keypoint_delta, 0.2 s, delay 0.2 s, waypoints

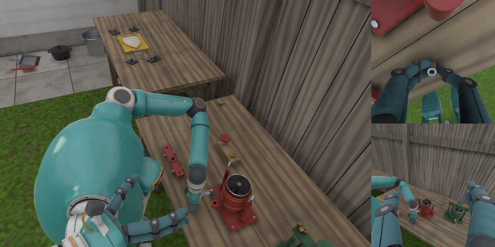R -40 458 257, 72 10 69, 69 -21 -69, 126, tips 0 -75 146, 12 74 147, -12 74 147. L 81 1023 538, 0 100 0, -16 0 -99, 12, tips 0 15 146, 12 -14 147, -12 -15 147. Base. Camera 1794, 3 70 72, 100 -5 0

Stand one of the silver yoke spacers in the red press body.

R500499500499500500499501500 L500500500502500512499500488t500492498i500506499m500506499 B500499500
